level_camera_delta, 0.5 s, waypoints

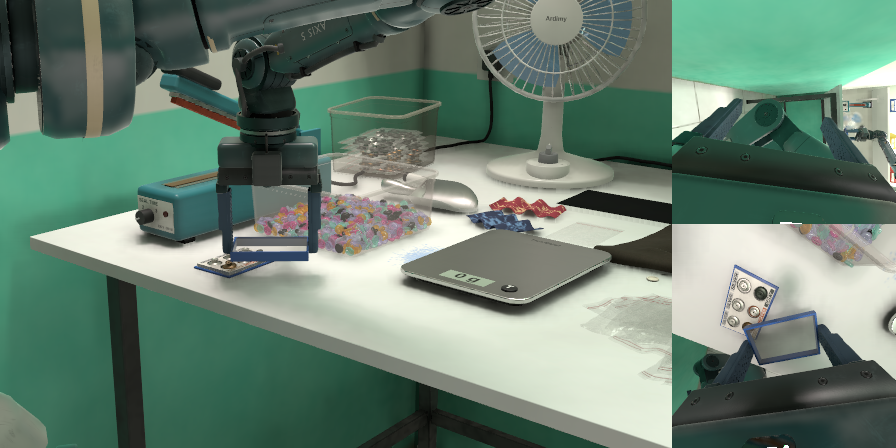R -76 333 1075, 0 100 0, 100 0 1, 88. L -747 613 655, 27 18 94, 41 -91 6, 110. Base. Camera 1125, 0 28 96, 100 0 0

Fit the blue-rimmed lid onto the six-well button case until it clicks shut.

R480500523500456500490 L500500500
